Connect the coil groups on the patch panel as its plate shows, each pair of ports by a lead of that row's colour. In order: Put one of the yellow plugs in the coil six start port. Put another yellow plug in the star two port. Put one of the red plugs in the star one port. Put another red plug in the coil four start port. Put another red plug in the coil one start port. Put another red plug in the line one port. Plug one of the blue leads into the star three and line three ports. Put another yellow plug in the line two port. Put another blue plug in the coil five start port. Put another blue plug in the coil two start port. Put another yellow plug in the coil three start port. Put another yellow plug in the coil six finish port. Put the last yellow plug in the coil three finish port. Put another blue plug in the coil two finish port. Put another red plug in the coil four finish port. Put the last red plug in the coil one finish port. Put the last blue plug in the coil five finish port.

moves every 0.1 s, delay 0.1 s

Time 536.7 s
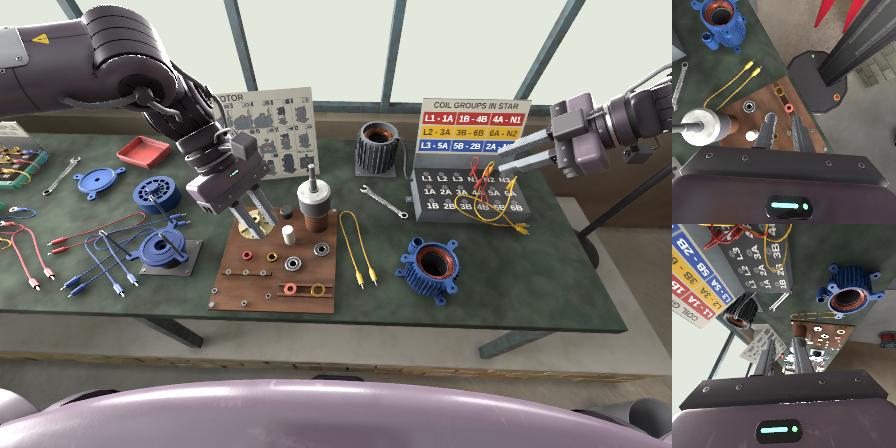C554 R576586346440574530487528405023e635538249 L473600320538588473442500418024e396524285 E502555

B499572500
B499573500
B499573501
B499573501
B499572500
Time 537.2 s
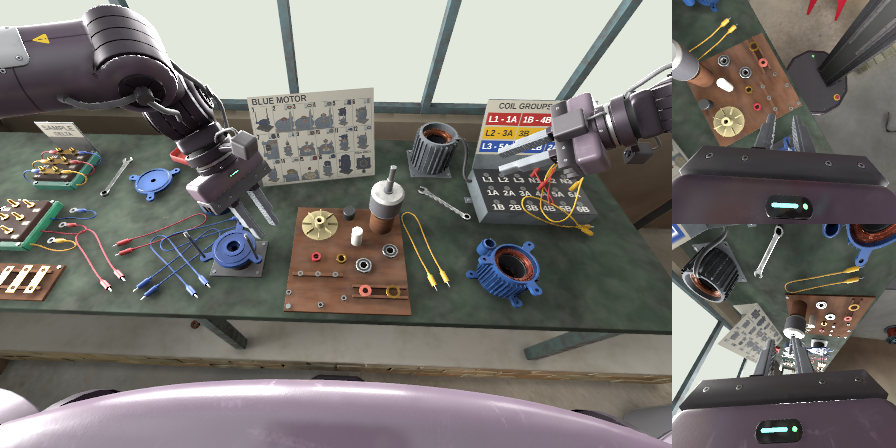C554 R576586346440574530487528405023e636538249 L473600320538588473442500418024e396524285 E502555

B499571500
B499569500
B499567501
R500499499 B499566500
B499563500
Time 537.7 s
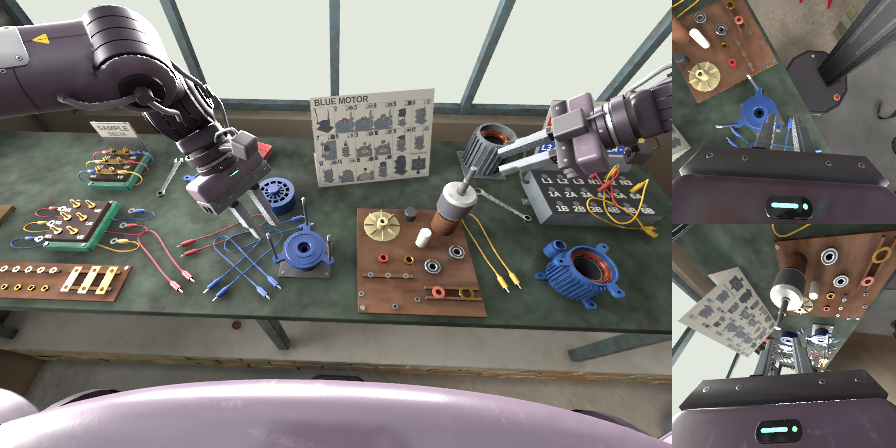C554 R576586346440574530487528405023e635538249 L473600320538588473442500418024e396524285 E502555

B500560500
B500557501
B499553500
B499549500
B499545500
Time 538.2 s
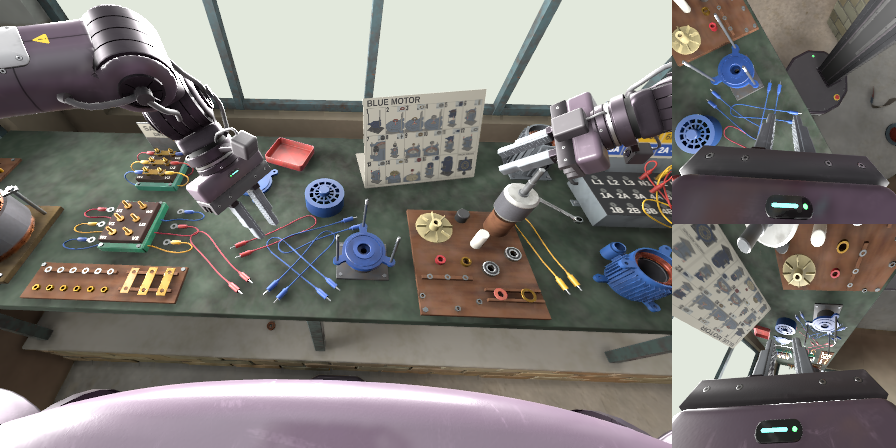C554 R576586346440574530487528405023e635538249 L473600320538588473442500418024e396524285 E502555

B499541500
B499537500
B500532500
B500527500
B500522500
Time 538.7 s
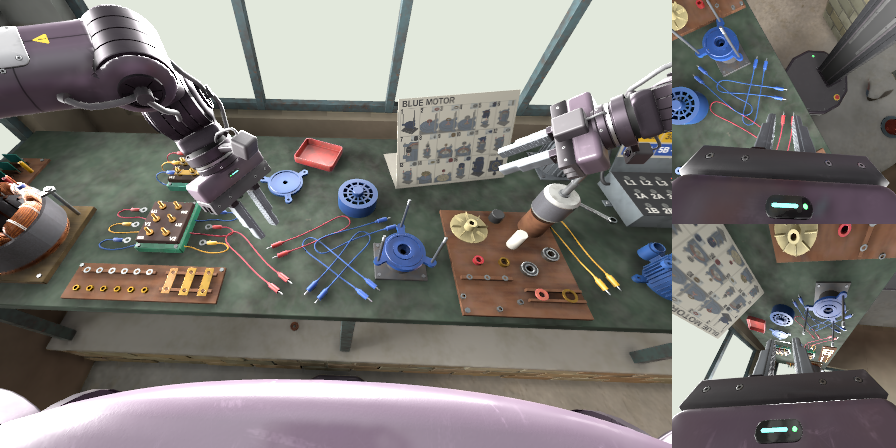C554 R576585346440574530487528405023e634538250 L473600320539588473442500418024e394524285 E502555

B500517500
B500511500
B500506500
hold
hold
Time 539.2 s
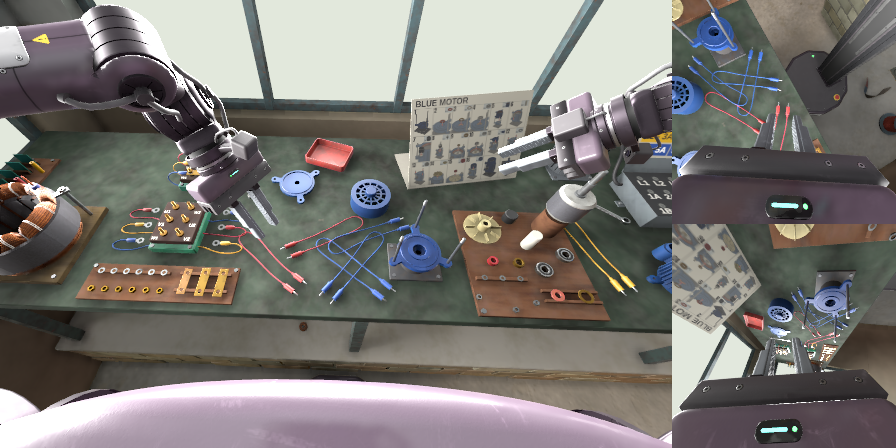C554 R576586346440574530487528405023e632538250 L473600320538588473442500418024e393524285 E502555

hold
hold
hold
L500508499497500496500
L502517499494501492500
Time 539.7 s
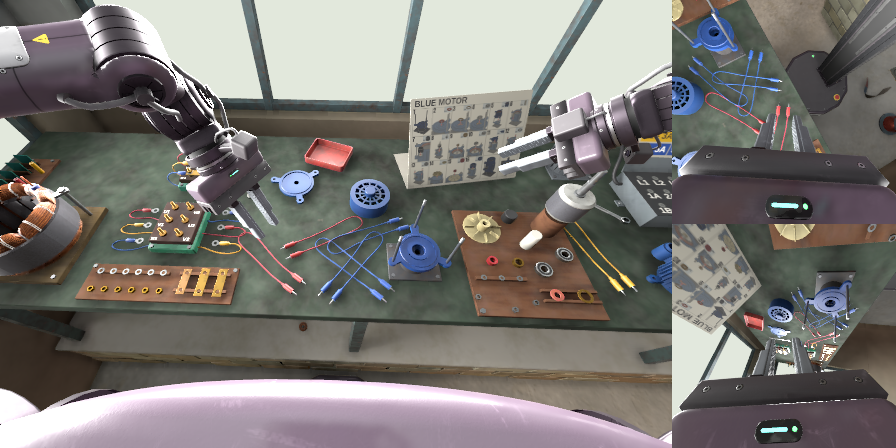C554 R576586346440574530487528405023e632538250 L473600320539588472442500418024e392524285 E502555

L503527499491502487500
L504535499489502484500
L505543499488501484500
L506546499489501485500
L506547499491501487500
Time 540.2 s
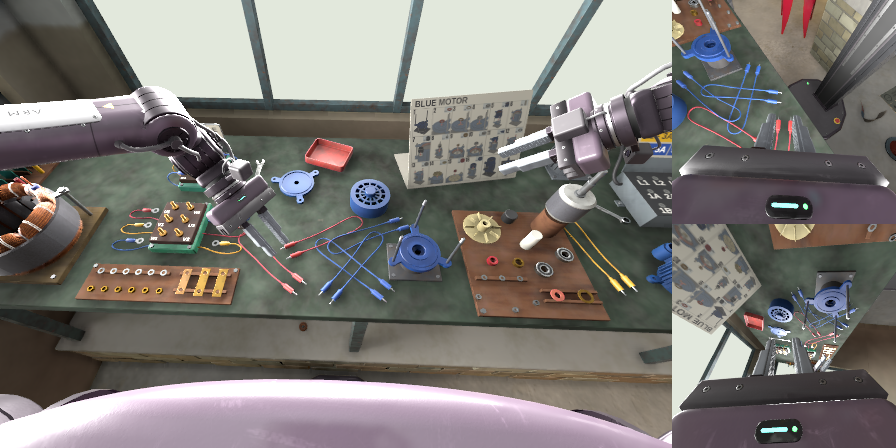C554 R576586346440574530487528405023e632538250 L476619320558568456440499420024e393536291 E502555

L506545499494500490500
L504534499497500494500
L502521499499500497500
L501509499
L500502499500500500500
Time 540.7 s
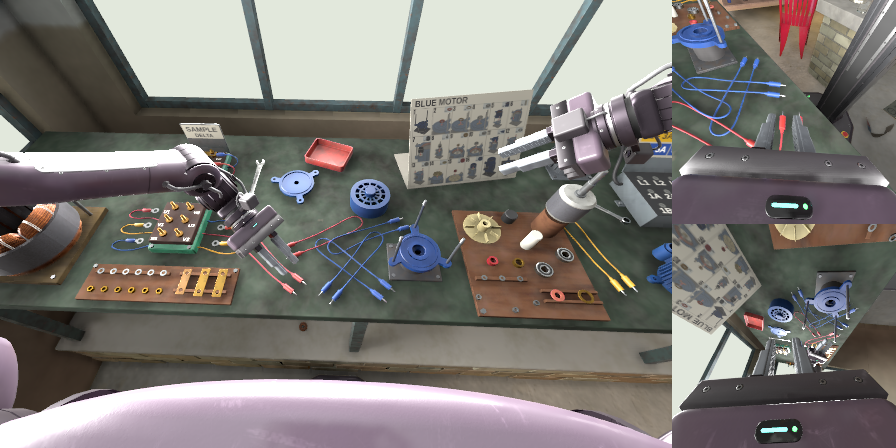C554 R576586346440574530487528405023e632538249 L478638320566556449439500421024e398550298 E502555

hold
hold
L502504497
L505509495
L506513494
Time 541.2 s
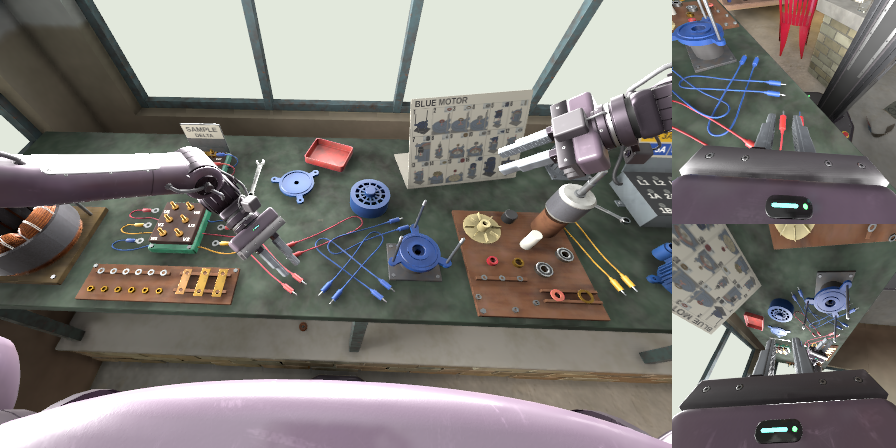C554 R576586346440574530487528405023e632538249 L479639319566556449439500421024e399550298 E502555

L505514496500499501500
L503512497
L501508498
L500504499
hold
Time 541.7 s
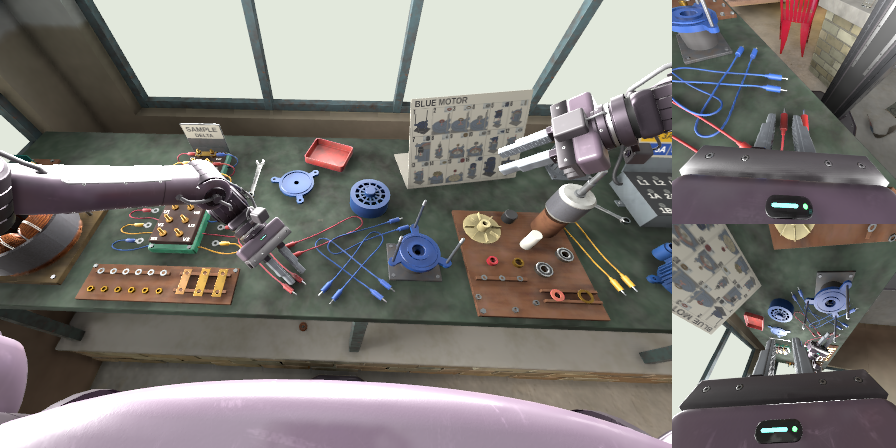C554 R576586346440574530487528405023e632538249 L481645318566556450439499420024e401554299 E502555

hold
L499500499500500500476
hold
hold
hold
hold
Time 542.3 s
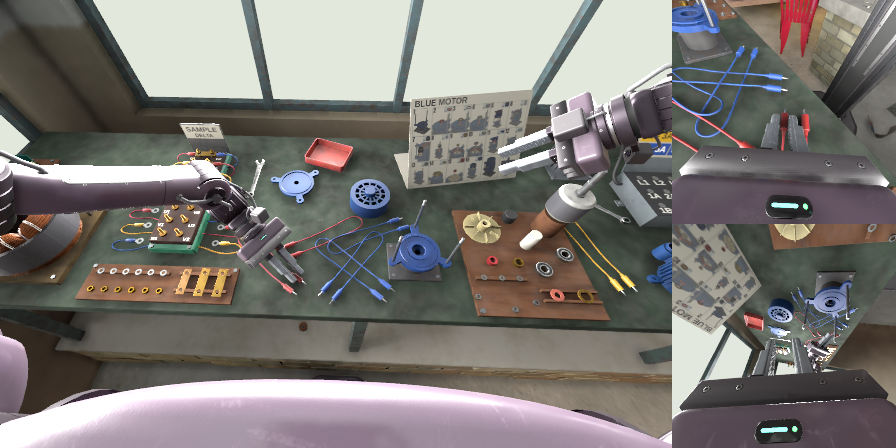C554 R576586346440574530487528405023e632538249 L481645318566556450439500421010e401554300 E502555

hold
hold
hold
L500493499500499501500
L500484499500498502500
L500471500500494504500
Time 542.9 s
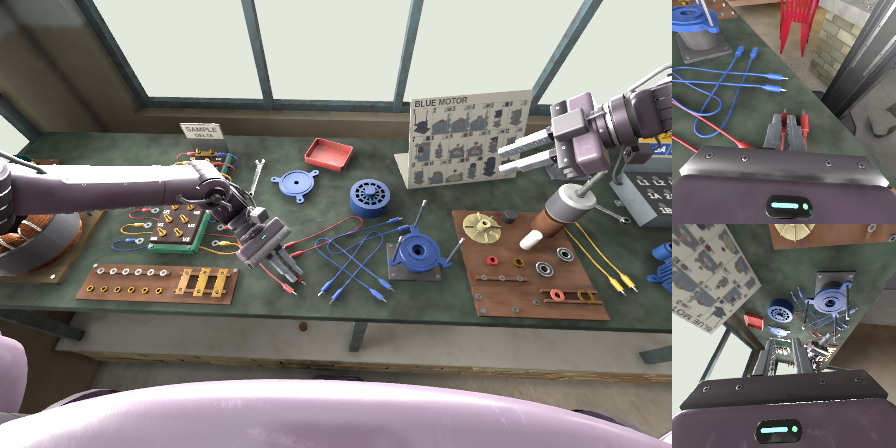C554 R576586346440574530487528405023e632538249 L481644318566556450440499420008e400554299 E502555

L501460500500489507500
L501455499499485509500
L502454499498483509500
L503456500498481509500
L503458501499479508500
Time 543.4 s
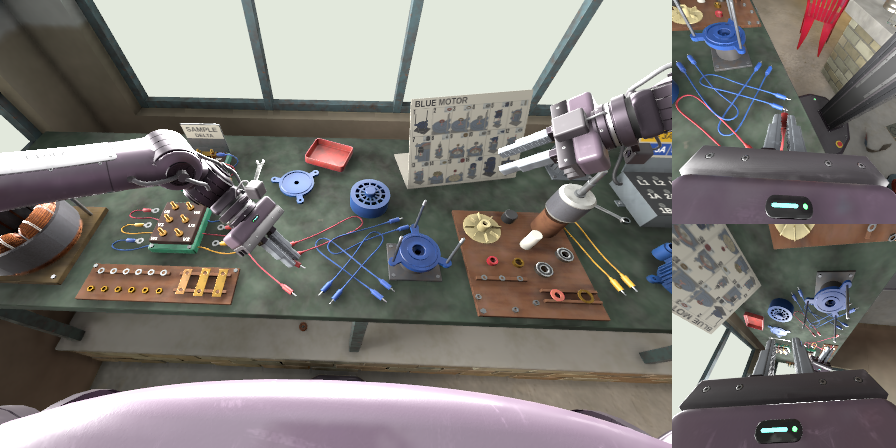C554 R576586346440574530487528405023e632538249 L482624318567565464460491409008e388546288 E502555

L503459501499478507500e485489476
L503459500498477506500
L503460500498477504500
L502463500498479503500
L502472500498485502500
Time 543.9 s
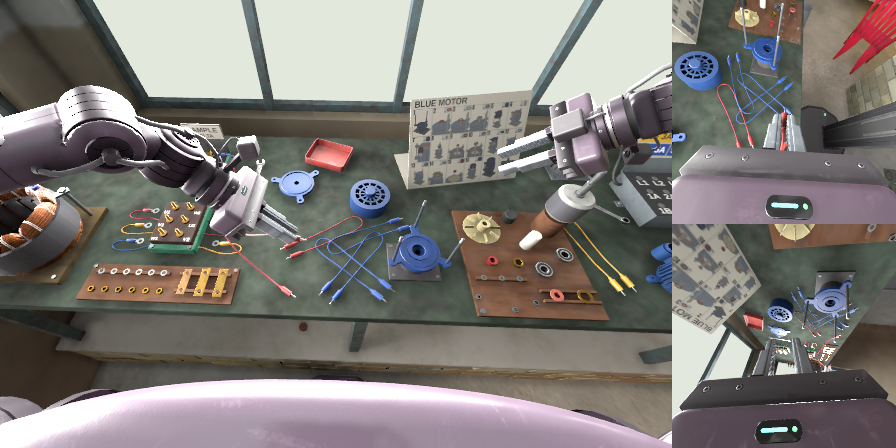C554 R576586346440574530487528405023e632538250 L484602319568573491502486401008e380542274 E502555

L501483500499490501500
L500492500
hold
hold
hold
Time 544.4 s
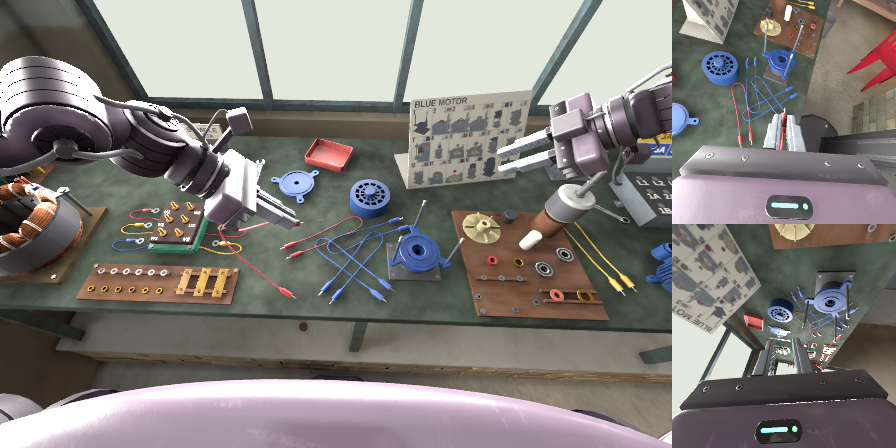C554 R576586346440574530487528405023e632538250 L484593319567574501519485403008e378541271 E502555

hold
hold
L500493499500496500500
L501485499499491500500
L502473499499484499500
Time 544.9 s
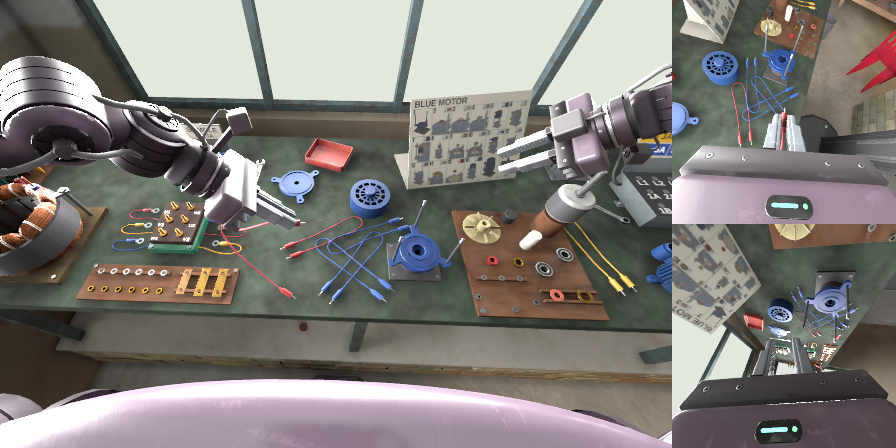C554 R576586346440574530487528405023e632538250 L485592319567574502521484403008e378541270 E502555

L502462500499479498500
L503454500499477497500
L503451500499478495500
L502448501499481495500e501485496
L501447501499484495500e505481499
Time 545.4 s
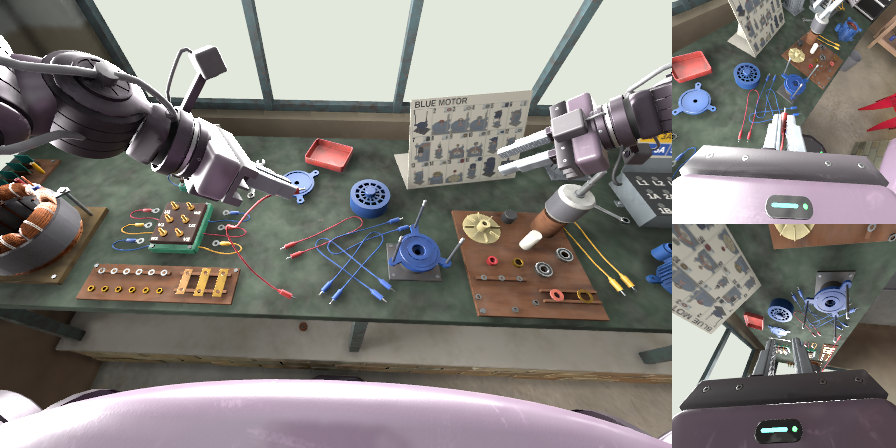C554 R576586346440574530487528405023e632538250 L486571320565571525553481418008e377538266 E502555

L502446500500489496500e506480503
L501445499500494498500e507479506
L500445499e510476507
L499445499
L499444499
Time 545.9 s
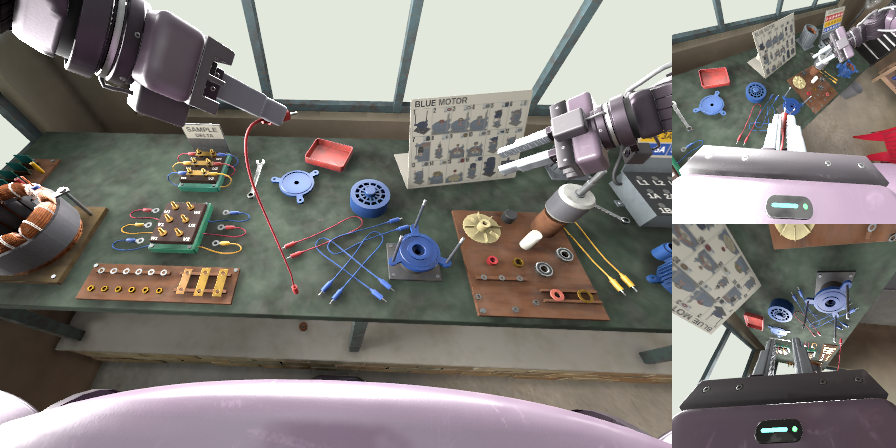C554 R576586346440574530487528405023e632538250 L487541320563568537566477429008e380526267 E502555

L500445499
L500449499
L500454499e516474501
L500462499e513476495
L499470498e510480492
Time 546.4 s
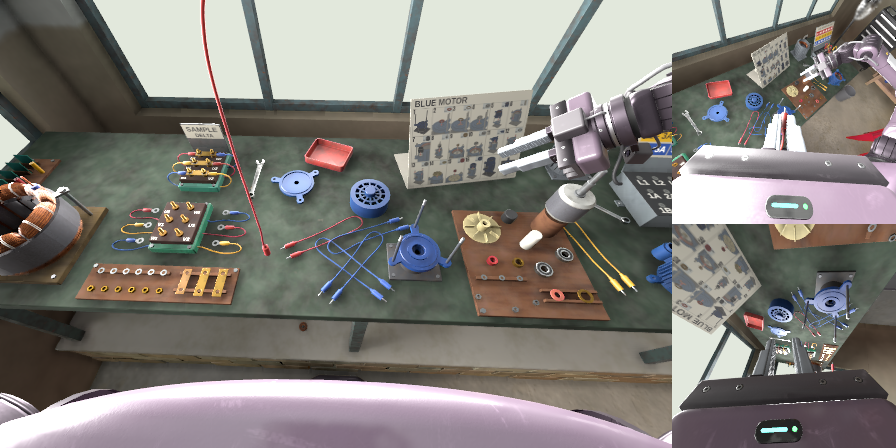C554 R576586346440574530487528405023e632538250 L487513320563568536566477428008e388512269 E502555

L498479499e507487495
L498488499500499499500e505493498
L499495499
hold
hold
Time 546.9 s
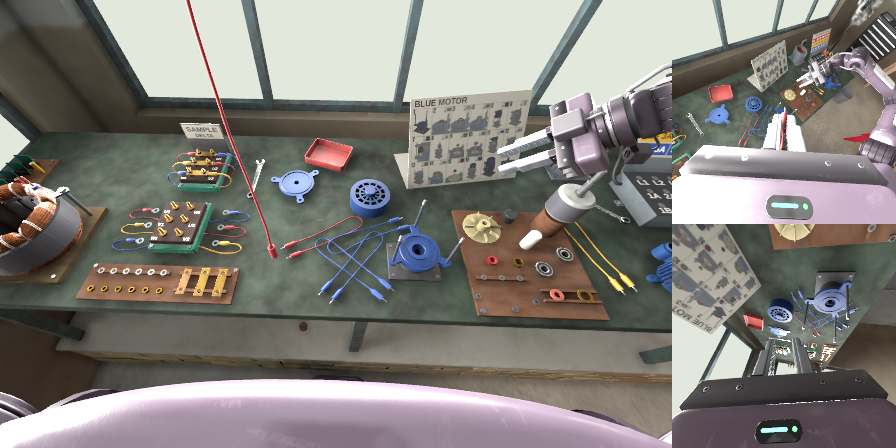C554 R576586346440574530487528405023e632538250 L487503320564568537566476429008e392505267 E502555

hold
hold
hold
hold
hold
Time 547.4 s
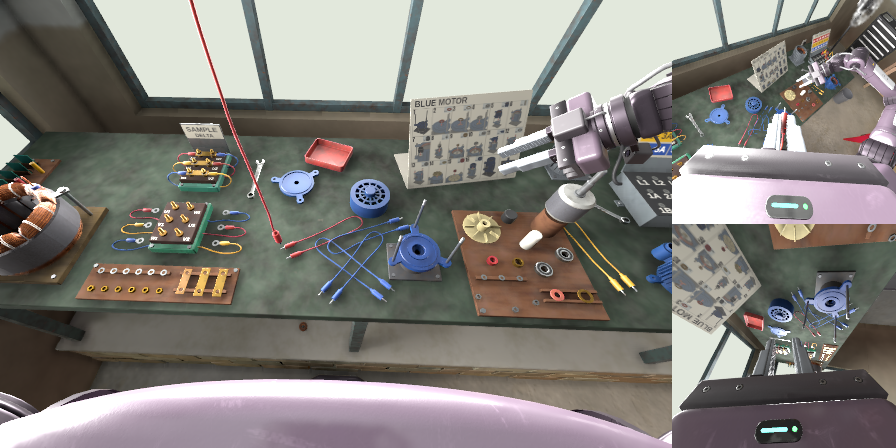C554 R576586346440574530487528405023e632538250 L487503320564568537566476429008e392505267 E502555

B500498500
B500494500
B500490500
B500486500
B500481499
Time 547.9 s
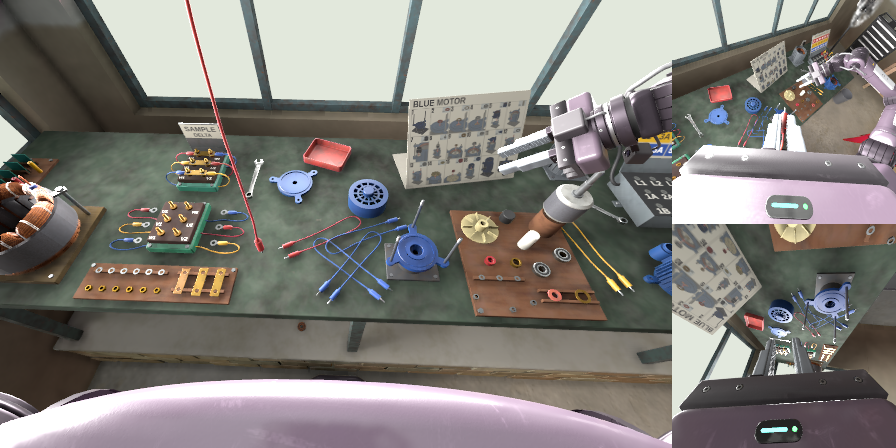C554 R576586346440574530487528405023e632538250 L487503320564568537566476429008e393505267 E502555

B500477499
B500473500
B501469500
L500499499 B501465500
B500462499
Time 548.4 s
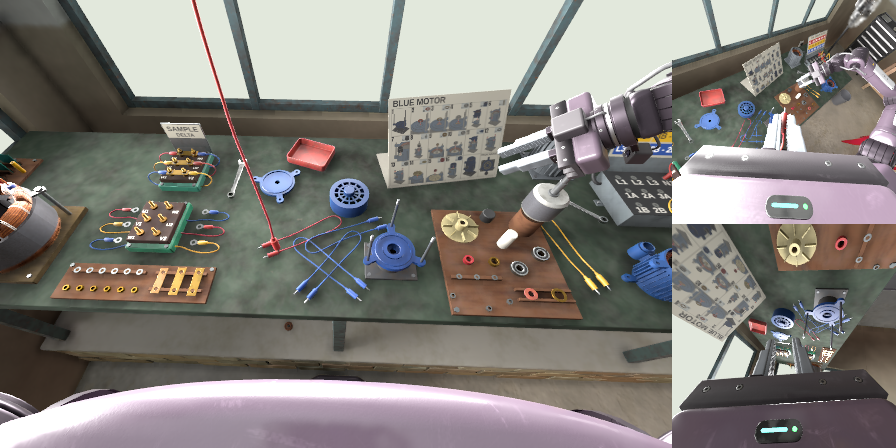C554 R576586346440574530487528405023e632538250 L487503320564568537566476429008e392505267 E502555

B500459499
B500455499
B500452500
B500449500
B501447499
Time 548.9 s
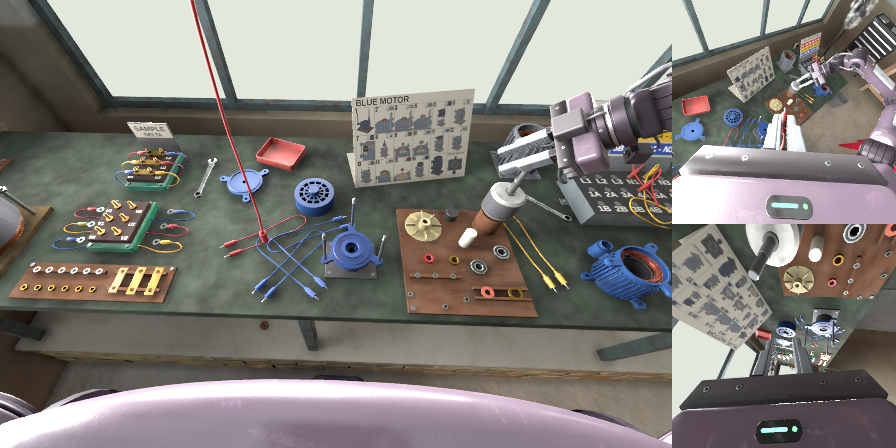C554 R576586346440574530487528405023e632538250 L487503320564568537566476429008e392505267 E502555

B501444499
B501441499
B500439499
B500438499
B500437499
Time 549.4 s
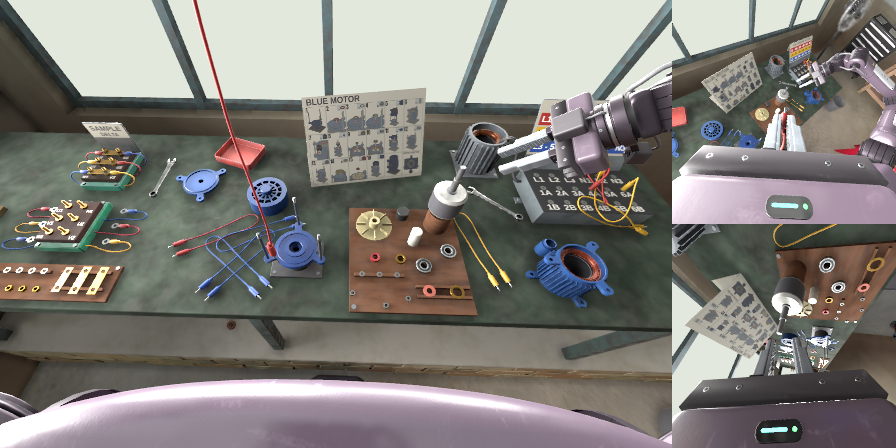C554 R576586346440574530487528405023e635538249 L487503320564568537566476429008e396505266 E502555

B501435499
B501434499
B501434499
B500433499
B500433499
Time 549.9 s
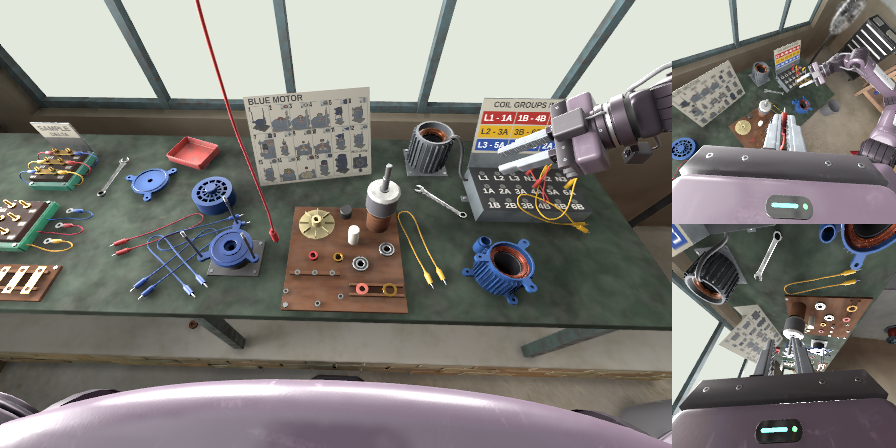C554 R576586346440574530487528405023e632538250 L487503320564568537566476429008e392505267 E502555

B500433499
B501434499
B501434499
B501435499
B500436499
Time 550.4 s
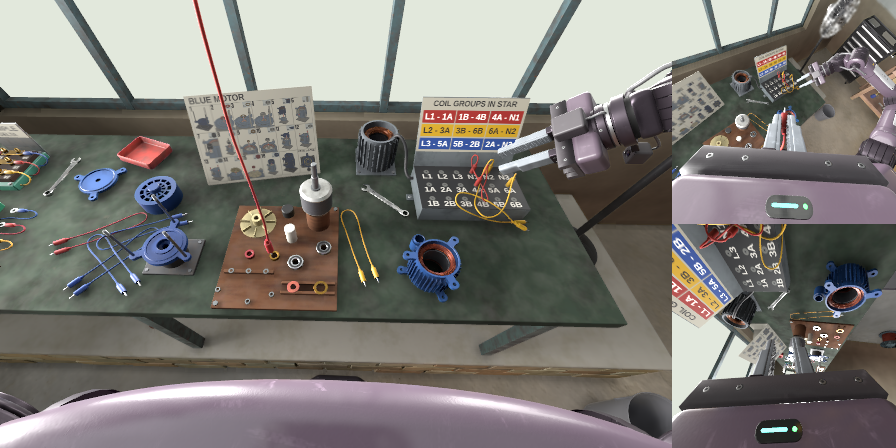C554 R576586346440574530487528405023e632538250 L487503320564568537566476429008e392505267 E502555

B500438499
B500440499
B501442499
B501445500
B500447500
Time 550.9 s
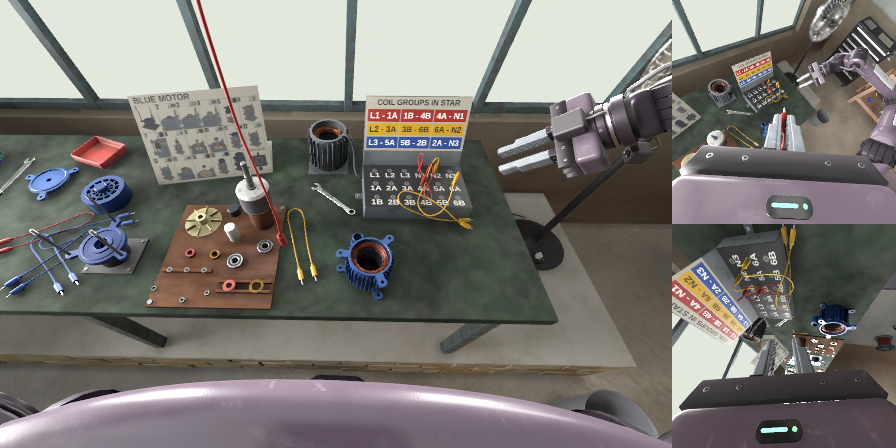C554 R576586346440574530487528405023e631538250 L487503320564568537566476429007e392505267 E502555

B500449499
B500452499
B501456499
B501460500
B500463500
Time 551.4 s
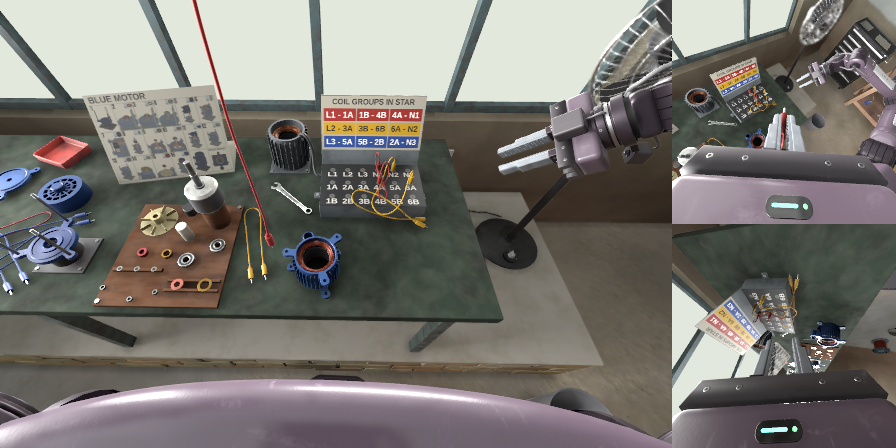C554 R576586346440574530487528405023e631538250 L487503320564568537566476429006e391505267 E502555

B500466500
B500470499
B500474499
B500478499
B500482500
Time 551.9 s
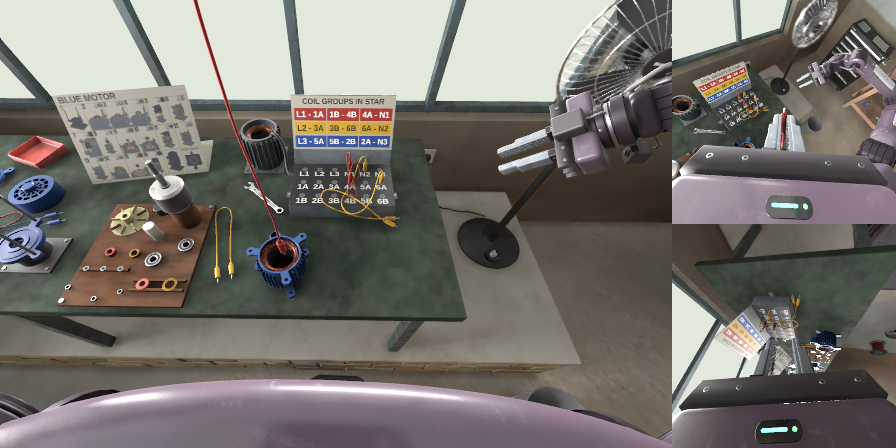C554 R576586346440574530487528405023e631538250 L487503320564568537566476429006e391505267 E502555

B500486500
B500490500
B500495500
hold
hold
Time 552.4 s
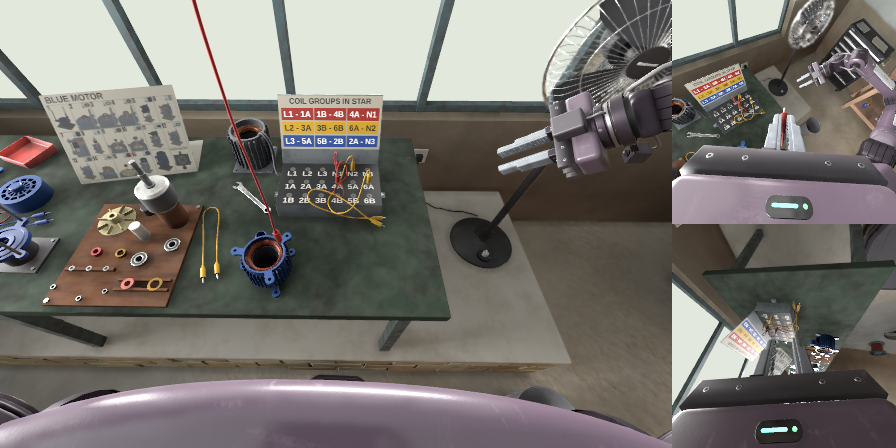C554 R576586346440574530487528405023e631538250 L486503320564568537566476429006e391505267 E502555

hold
hold
hold
L501500499499499500500
L501502500497497499500
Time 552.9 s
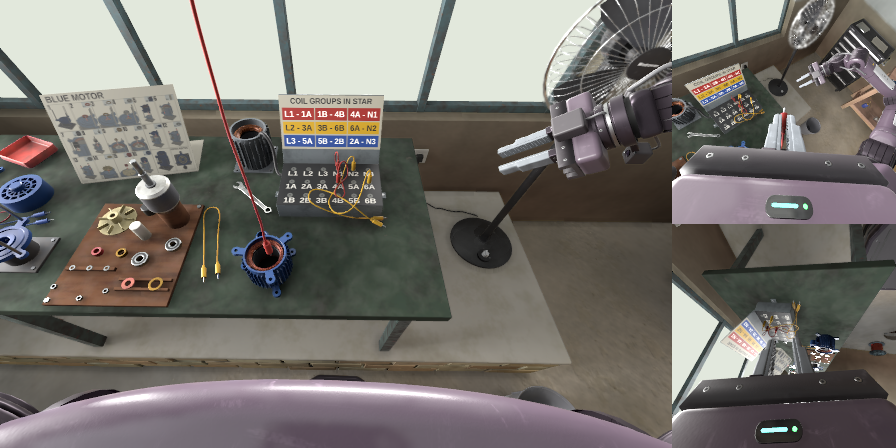C554 R576586346440574530487528405023e632538250 L487503320564568537566476429006e392505267 E502555

L502504502495495497500
L503506503493493496500
L505508505490490496500
L508510507488487495500
L510512508485483493500
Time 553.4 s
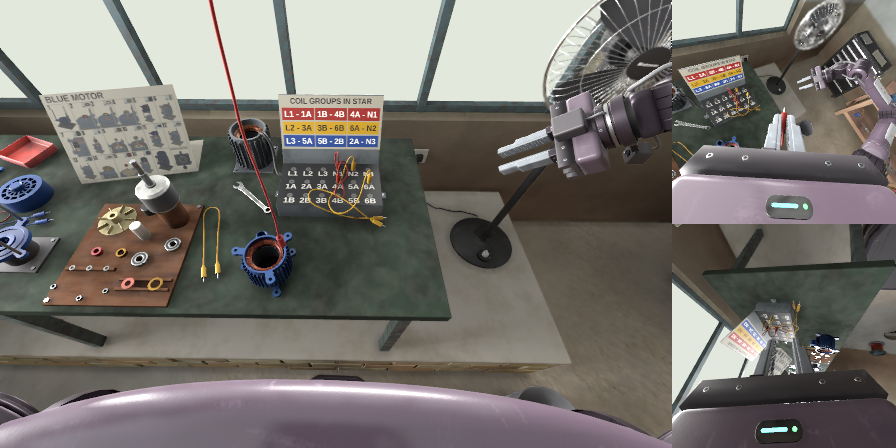C554 R576586346440574530487528405023e632538250 L489506322563569536572465440007e393505269 E502555

L511514509482481492500
L512517511480478491500e508500513
L513520513478475490500e508498509
L514524514477473490500e509499511
L515527514476472489500e510503517
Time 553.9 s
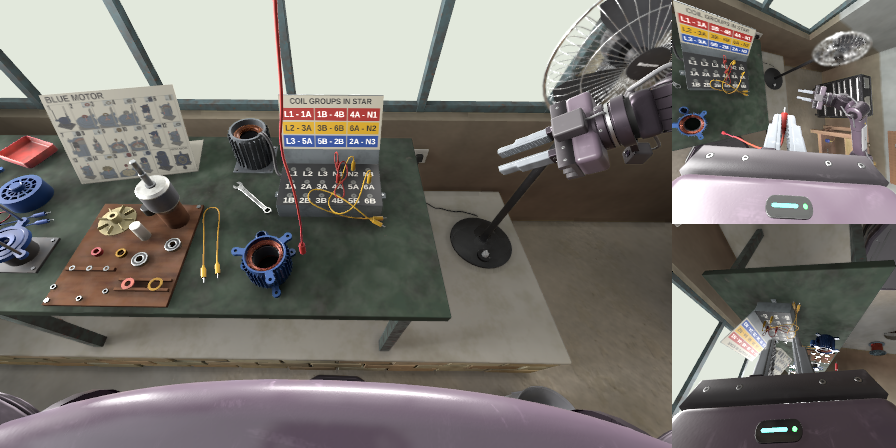C554 R576586346440574530487528405023e632538250 L496515329560572535579440488007e397505275 E502555

L516531514476472489500e510507520
L515535514477472490500
L513540512479474491500
L512544510482477492500
L508549508487482493500
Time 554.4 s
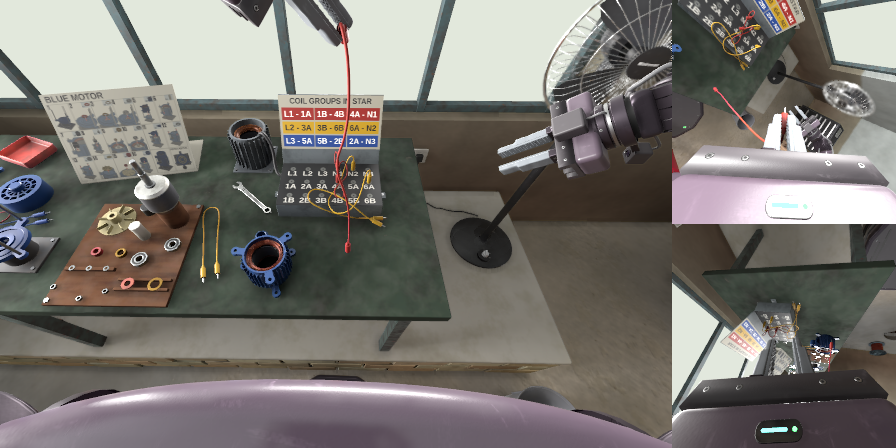C554 R576586346440574530487528405023e631538250 L504533337556576532556436553008e402509285 E502555

L504552505491487495500
L500554504494492497500
L497554504496496499500
L491553508496495498500
L486551513494492497500
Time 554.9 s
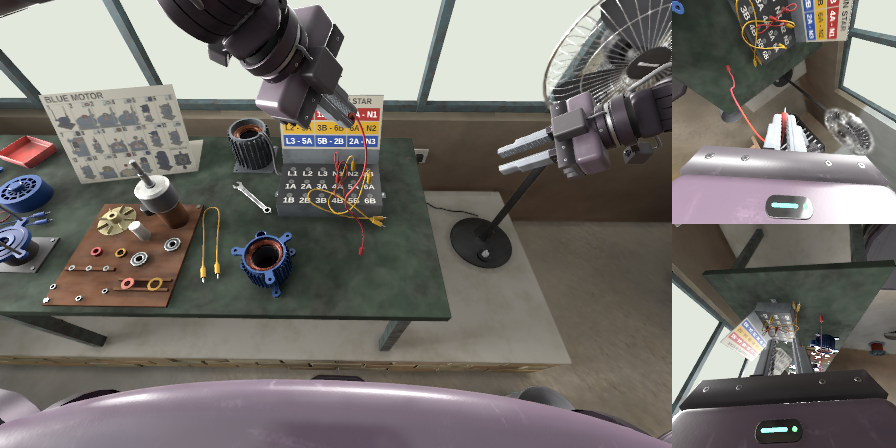C554 R576586346440574530487528405023e632538250 L507565341555578531537444574008e399525293 E502555

L482548518492489496500
L479543523490486496500e493520501
L475539527488483495500e496517501
L473536530487482495500
L471533531487481494500
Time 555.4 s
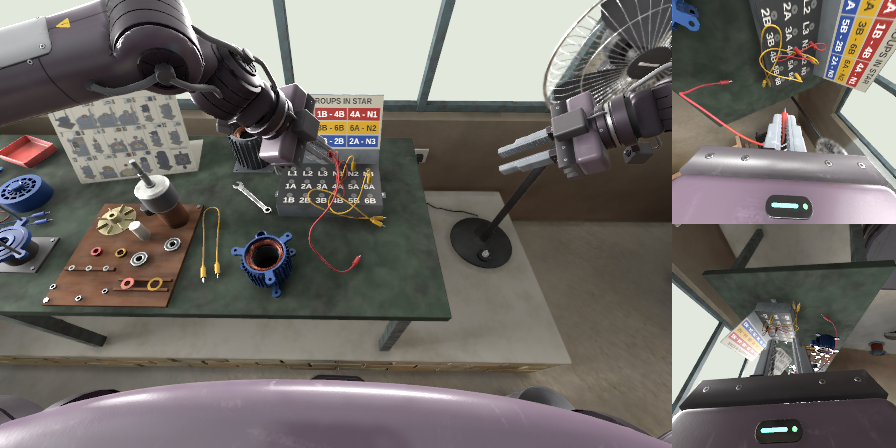C554 R576586346440574530487528405023e632538249 L497588352553579531515456588007e396535293 E502555

L471531532486481494500
L471531532486480494500
L472532532487480495500
L473533531487481495500
L475535529488481495500
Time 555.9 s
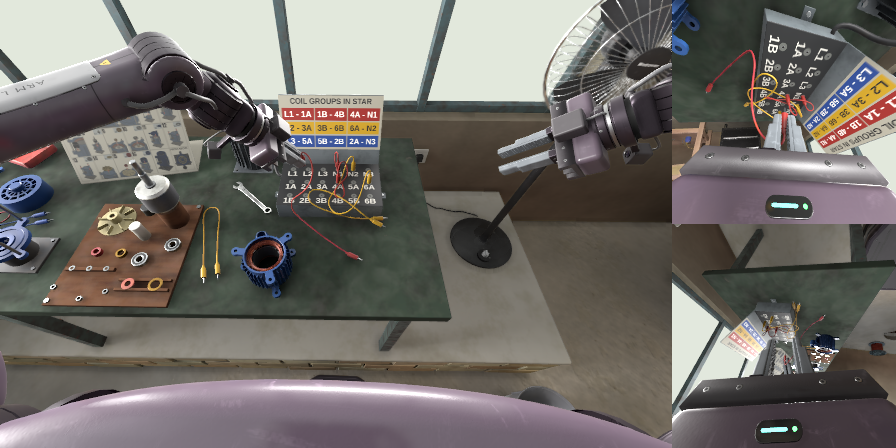C554 R576586346440574530487528405023e632538249 L482607370551581529477481595007e396544295 E502555

L479536523490484497500e511512511
L485533516492488498500
L492524508495493499500
L496516502498496500500
L499507499
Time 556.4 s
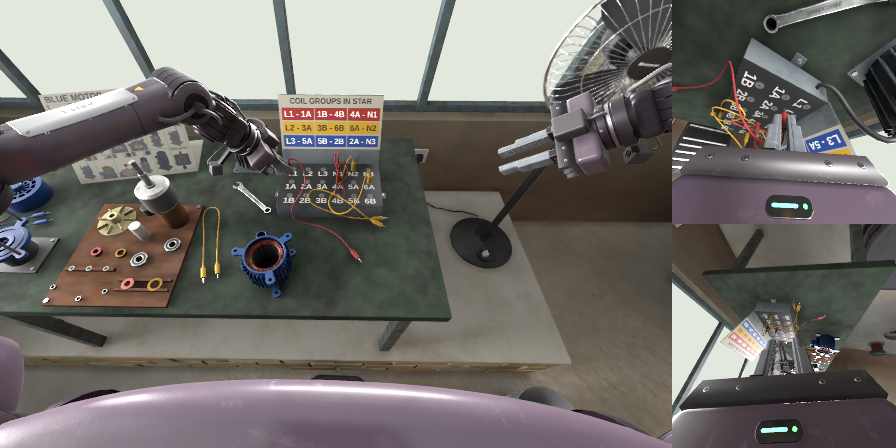C554 R576586346440574530487528405023e632538249 L473625381549583526452500588007e401551299 E502555

hold
hold
hold
L500501498
L500503498
L499504498
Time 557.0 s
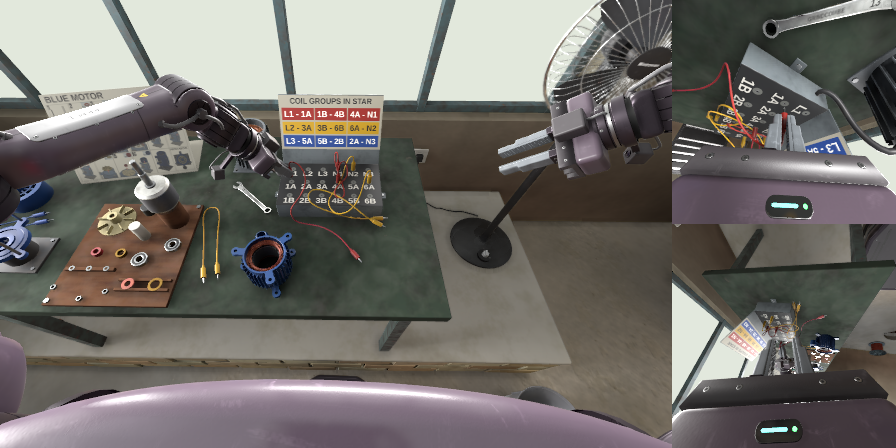C554 R576586346440574530487528405023e632538249 L473627382548583527451500587006e401552300 E502555

L499504499
L498506499
L498507498
L498505498499501500500
hold
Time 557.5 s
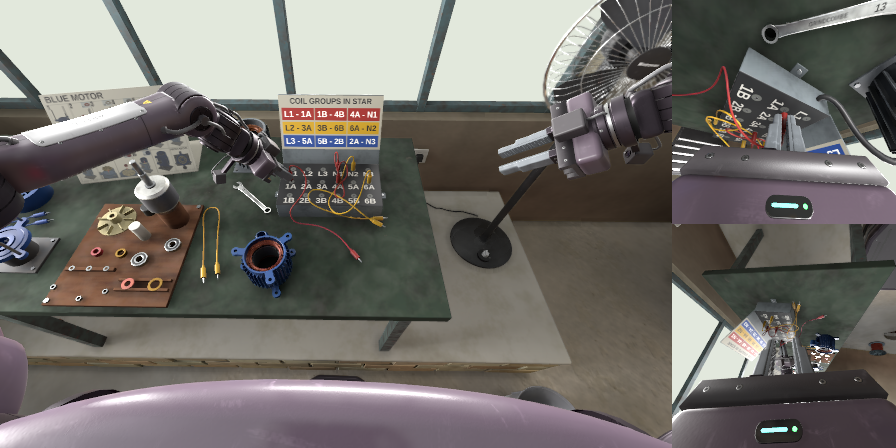C554 R576586346440574530487528405023e632538249 L472630381548583527451500587006e401554300 E502555

L499501498499500501500
hold
L498502498
L497506498499500501500
L496511497499500503500
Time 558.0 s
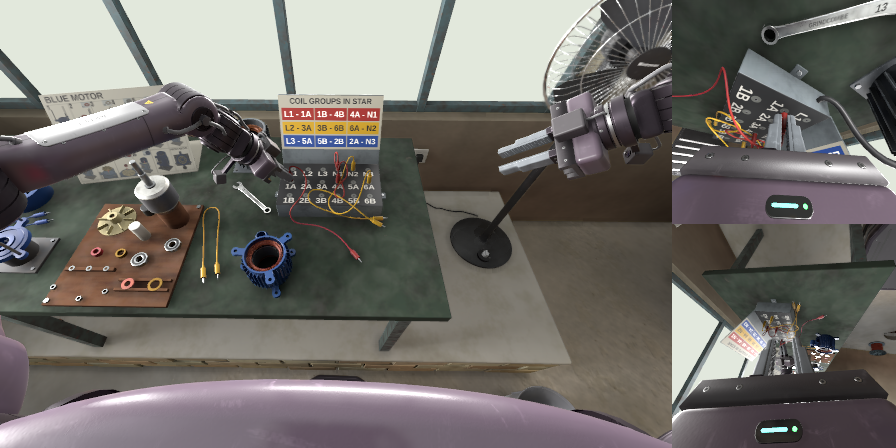C554 R576586346440574530487528405023e632538249 L472631382548584526452500588006e401554300 E502555

L494518495498500504500
L491522494497500505500
L490523494
hold
hold
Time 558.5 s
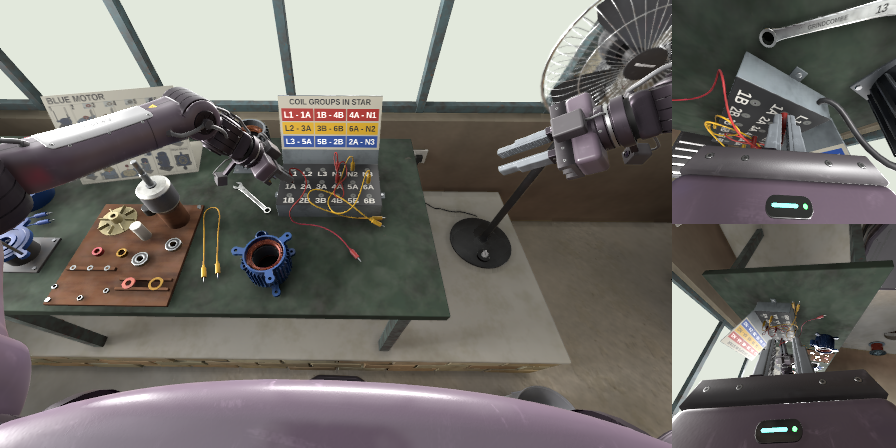C554 R576586347440574530487528405023e631539251 L472632383548584527452499588006e401555302 E502555

L491523494495499506500
hold
hold
L496511496498499503500
L499501499499499501500
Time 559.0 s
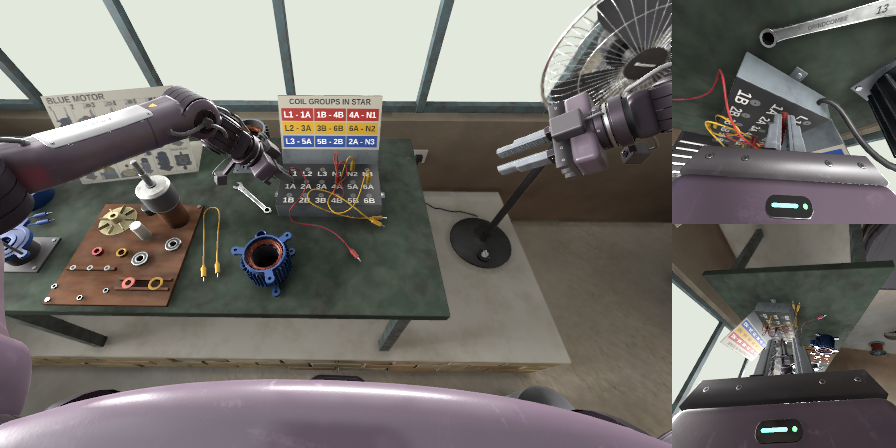C554 R576586347440574530487528405023e631538251 L472632383548584526452500588007e401555302 E502555

L500499499499500500500
L500498499
hold
hold
hold
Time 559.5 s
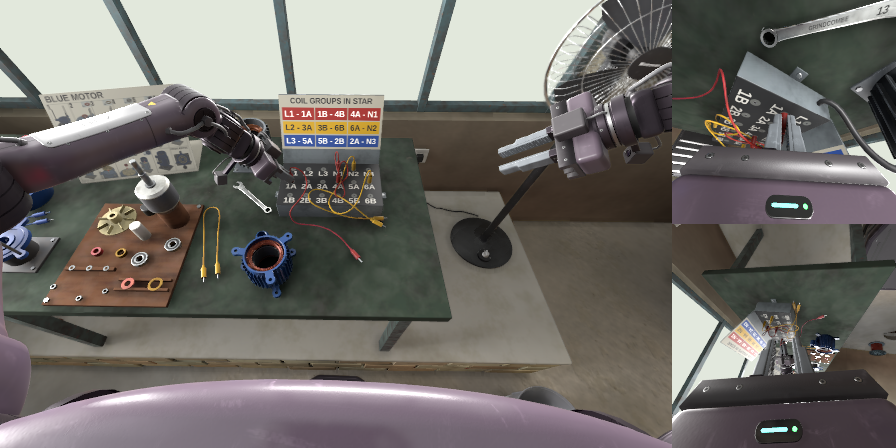C554 R576586346440574530487528405023e632538249 L472632381548584526452500588006e402554300 E502555

hold
L500498499500500500514
hold
hold
hold
hold
